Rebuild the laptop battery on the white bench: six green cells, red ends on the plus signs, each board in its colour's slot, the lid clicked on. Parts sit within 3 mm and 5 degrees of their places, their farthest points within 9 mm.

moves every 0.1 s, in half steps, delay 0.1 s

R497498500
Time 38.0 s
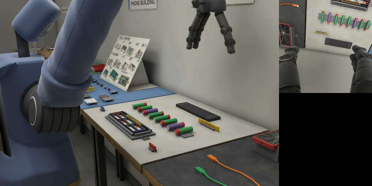C515 R560533513499600500447500585152t500408677i515590678m485590678e496454423

B498503500
B493510500
B485520500
B478530500
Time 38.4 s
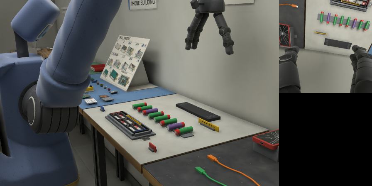C515 R558533514499600500447499585152t500408677i515590678m485590678e495454423

R490492503 B472539500
B467546500
B463551500
B461554501
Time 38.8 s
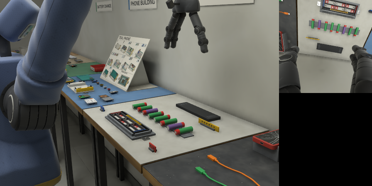C515 R537533522499600500447500585152t500408677i515590678m485590678e477454431

B462554501
B464551500
B466547500
B470541500
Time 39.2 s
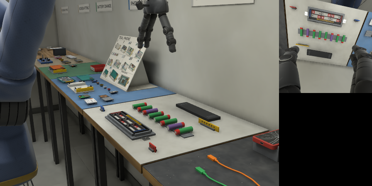C515 R509533534499600500447500585152t500408677i515590678m485590678e446454443

B476533500
B483524500
B491512500
hold
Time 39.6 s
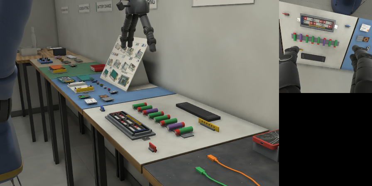C515 R497532538500600500447500585152t500408677i515590678m485590678e435454447

hold
hold
hold
R494494505500492500500t500504500i500496500m500496500
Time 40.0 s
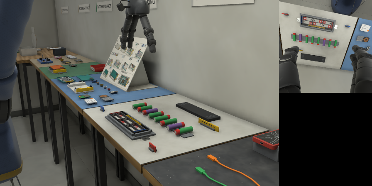C515 R498533538499600500447500585152t500408677i515590678m485590678e434454448

R497498505500484500500t500512500i500488500m500488500
R498500510500468500500e510504502
R496498514502454499500t500510499i500490499m500490499e513506503
R495498517502446499500t500508499i500490499m500490499e514506504
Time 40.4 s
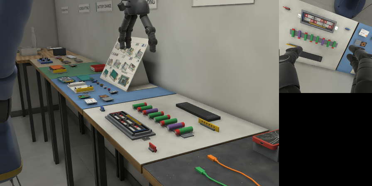C515 R498533540499600500433499574137t500419677i515579679m485579679e434454448

R495498519500440497500t500507500i500489500m500489500e515506506
R496498521500438497500t500506500i500488500m500488500e516506507
R495498519502436499500t500506500i500487500m500487500e516508507
R495500519500436500500t500507500i500488500m500488500e518508506
